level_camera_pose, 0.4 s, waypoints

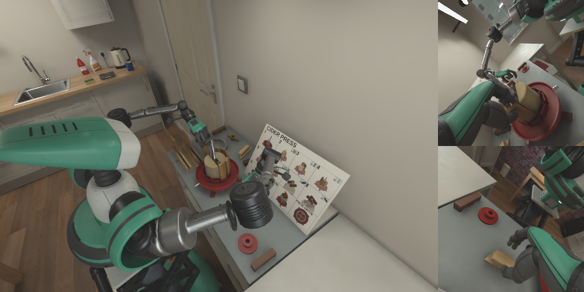R 66 756 516, 0 100 -1, -84 0 -54, 44, tips 15 18 124, 24 76 125, 6 76 125, -10 40 66, -21 38 59. L -161 647 800, 27 94 -22, -44 33 84, 6, tips 15 -36 124, 24 -57 125, 6 -56 125, -10 -43 56, -22 -42 50. Base. Camera 831, -7 64 76, 99 11 0
R517689379500600499416500446044t500500500i500500500m500500500r500500500l500500500 L460662450527594478456533584006t500500500i500500500m500500500r500500500l500500500 B500500500

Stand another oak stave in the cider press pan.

R516689379500600499416500446043r500500499 L458663450527594478456533583000t501481493i498509496m500510495r500501500l501501501 B501500500
